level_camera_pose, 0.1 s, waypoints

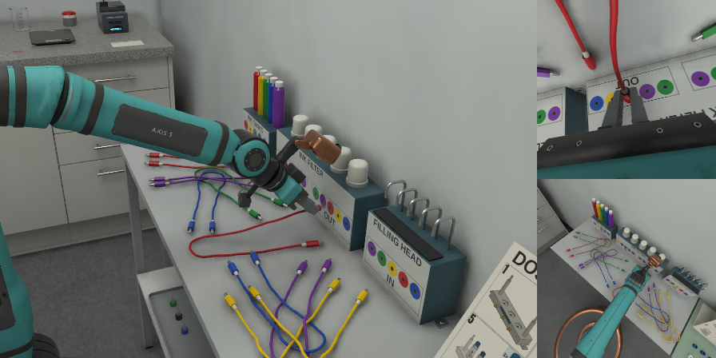R 106 634 1085, 65 70 29, -38 -3 92, 13. Camera 710, 1 46 89, 100 -2 0
R526659521565570529462497592013

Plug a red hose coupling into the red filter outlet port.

R530660523563570532462492592000
